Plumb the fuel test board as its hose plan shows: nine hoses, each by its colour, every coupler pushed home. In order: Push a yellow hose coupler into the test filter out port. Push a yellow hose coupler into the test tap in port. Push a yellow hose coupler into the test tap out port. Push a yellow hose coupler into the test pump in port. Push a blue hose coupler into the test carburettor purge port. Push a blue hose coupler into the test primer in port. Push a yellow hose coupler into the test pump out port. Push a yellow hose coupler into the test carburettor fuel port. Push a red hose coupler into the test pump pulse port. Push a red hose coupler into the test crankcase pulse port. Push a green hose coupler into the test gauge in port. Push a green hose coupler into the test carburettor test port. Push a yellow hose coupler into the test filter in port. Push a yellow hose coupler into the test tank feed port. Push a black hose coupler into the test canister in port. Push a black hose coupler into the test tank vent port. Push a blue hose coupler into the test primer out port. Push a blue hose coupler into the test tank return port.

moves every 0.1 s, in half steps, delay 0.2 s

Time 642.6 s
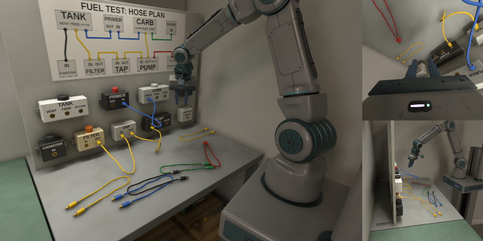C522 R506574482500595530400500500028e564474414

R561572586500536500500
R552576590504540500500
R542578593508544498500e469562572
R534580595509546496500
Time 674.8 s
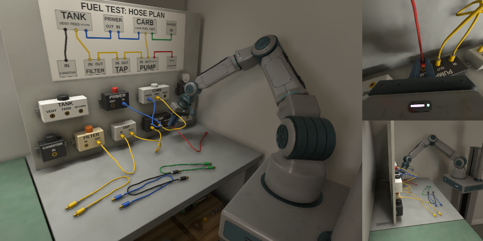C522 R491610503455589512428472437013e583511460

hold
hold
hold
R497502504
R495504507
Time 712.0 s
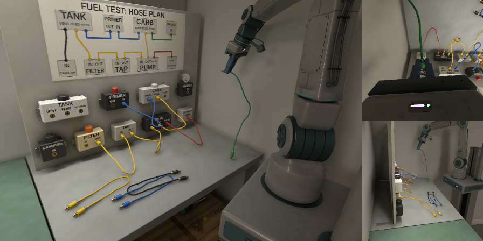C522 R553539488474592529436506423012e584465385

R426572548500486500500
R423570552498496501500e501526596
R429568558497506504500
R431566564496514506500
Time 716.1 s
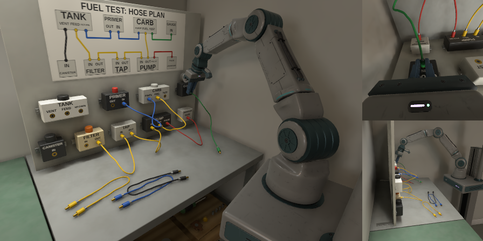C522 R514573530477594525425500434012e567491441

hold
hold
R496504502
R500504500
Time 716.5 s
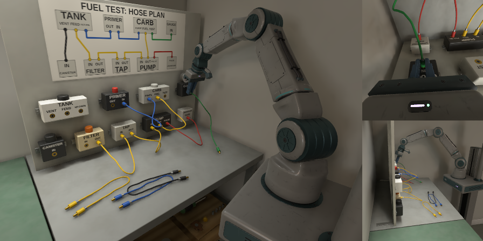C522 R514573530477594526425500434012e567491441

hold
hold
R500504500500500500516
hold
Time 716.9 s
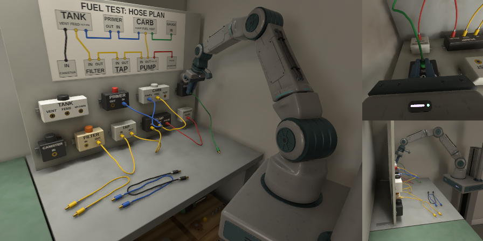C522 R514573530476594526425500434012e567490440

hold
hold
R501496497
R510480488
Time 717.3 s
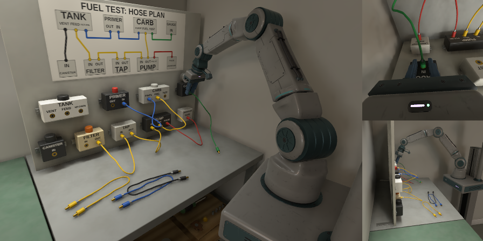C522 R514574530476594526425500434028e567490440

R521460474
R531442460496492496500
R534438447491482491500
R537440435484466481500
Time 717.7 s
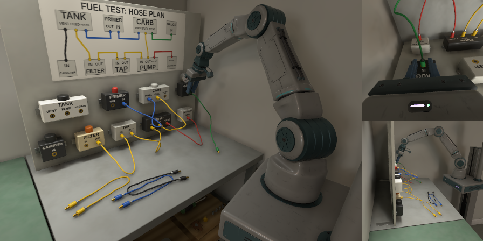C522 R516570528476594526425500434028e569488437

R539444422478452475500
R542450418478442471500
R539458422483438471500
R536472430490436476500
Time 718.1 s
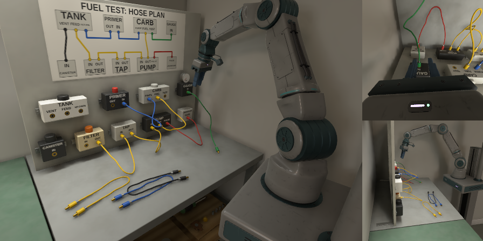C522 R524558515483598513440500420028e573482430

R531484437493432481500
R530498444495430487500
R527504451498430492500
R525510456500432496500
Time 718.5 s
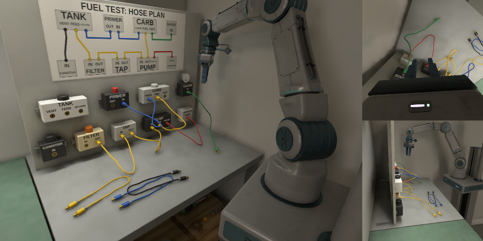C522 R531552501496600501480500402028e575478424

R524512459501430497500
R522516460499430498500
R522516460499430498500
R522516460500430500500
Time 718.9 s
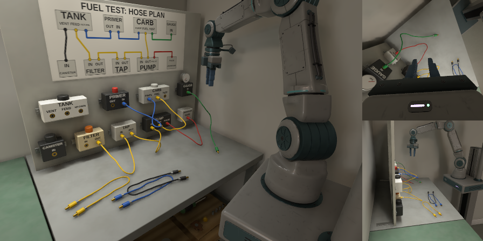C522 R536553492500600500529500404028e579474417

R523516461500430500500
R524522463500430500500
R522532464500432500500
R522548464500430500500
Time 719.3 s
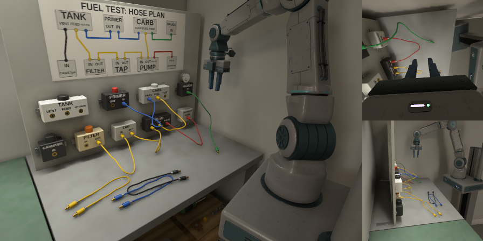C522 R540557484500600500570500429028e582471411

R524566468498432501500
R524594477496440500500e518508527
R521616485496450500500e519520555
R518630495496464500500
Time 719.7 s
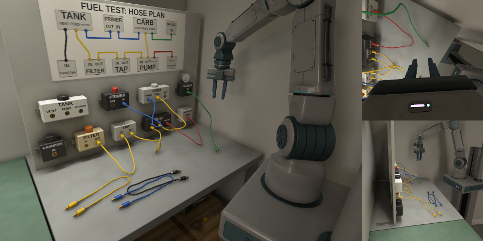C522 R545566477500600499595500469028e584470407

R513632500496474500500
R510626502497482499500
R508618503498486501500
R507604501498490501500
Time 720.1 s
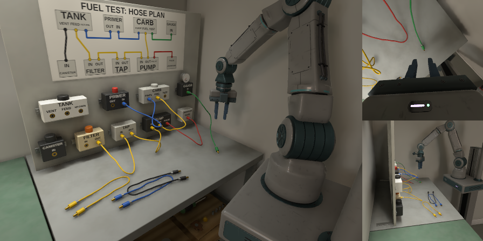C522 R549590475500600496600500497028e587475421

R505590497
R501576497
R500562496
R501538497
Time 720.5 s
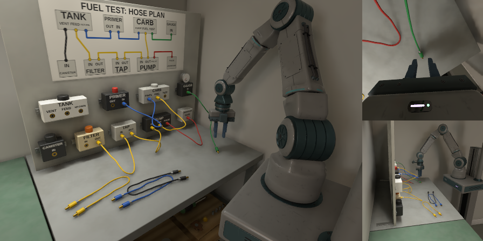C522 R550612475500600494600500504028e586485436

hold
hold
hold
hold
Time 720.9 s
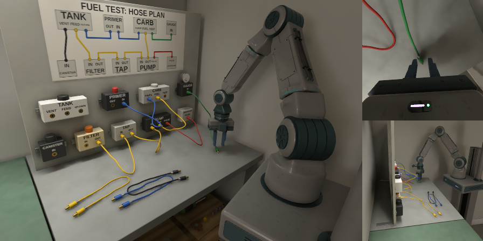C522 R550621474500600494600500504028e584489441

R498500501500498500500
R498502501500492500500
R496506502502486499500
R496510504502482499500
R495510503500482500500
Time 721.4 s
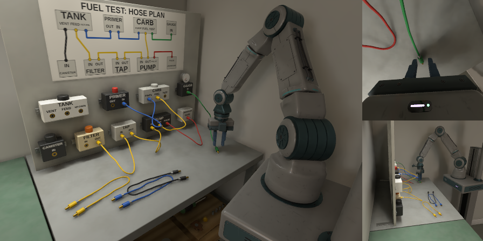C522 R550621474500600494600500506028e584489441

R495510503500482500500
R495510503500484500500
R496510502500488500500
R498510501
